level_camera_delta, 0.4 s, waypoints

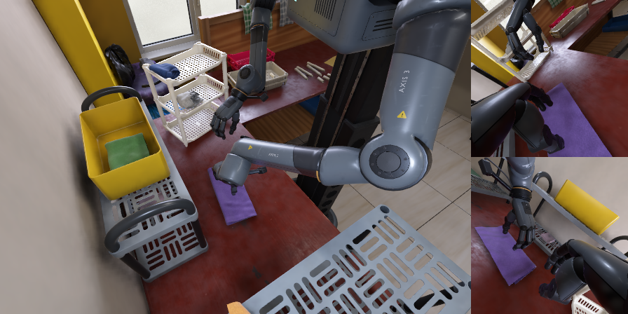R -52 607 656, -12 98 -17, -73 -20 -65, 29, tips 17 24 124, 26 69 125, 6 69 125, -15 69 121. L -42 679 474, 0 100 -2, 37 -2 -93, 62, tips 17 -7 124, 27 -86 125, 6 -86 124, -16 -86 121. Base. Camera 743, -2 75 66, 100 3 0

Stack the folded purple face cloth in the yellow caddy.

R500500500500500500501t500499500i500500500m500500500r500500500 L499541502505507500501t500500500i500500500m500499500r500500500 B500500500
